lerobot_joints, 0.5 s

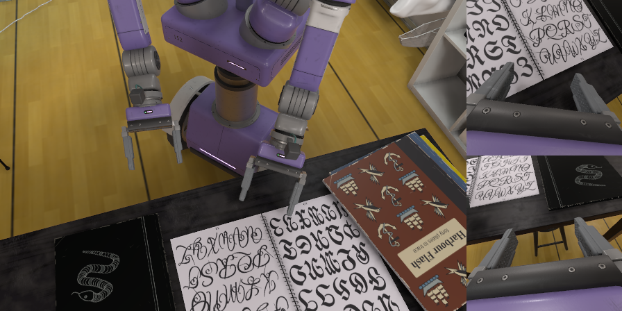R joints -24 53 -4 109 163 30 -14, 545 128 65, 62 58 -52, 71 -70 7, 94. L joints 15 28 -18 126 164 28 -1, 485 381 47, 72 16 -68, 26 -96 6, 94. Torso joints 97. Camera 822 503 754, -47 -29 -83, -54 84 1
{"right_j1.pos": -23.8, "right_j2.pos": 53.3, "right_j3.pos": -3.7, "right_j4.pos": 109.3, "right_j5.pos": 162.7, "right_j6.pos": 29.9, "right_j7.pos": -14.0, "right_grip.pos": 100, "left_j1.pos": 15.2, "left_j2.pos": 27.5, "left_j3.pos": -18.0, "left_j4.pos": 126.3, "left_j5.pos": 163.9, "left_j6.pos": 28.4, "left_j7.pos": -1.0, "left_grip.pos": 100, "t1.pos": 96.6}

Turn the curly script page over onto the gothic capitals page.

{"right_j1.pos": -40.4, "right_j2.pos": 69.8, "right_j3.pos": -16.5, "right_j4.pos": 72.9, "right_j5.pos": 157.8, "right_j6.pos": -2.7, "right_j7.pos": 13.8, "right_grip.pos": 100, "left_j1.pos": 7.8, "left_j2.pos": 31.3, "left_j3.pos": -23.5, "left_j4.pos": 120.8, "left_j5.pos": 162.0, "left_j6.pos": 19.6, "left_j7.pos": 6.1, "left_grip.pos": 100, "t1.pos": 95.9}
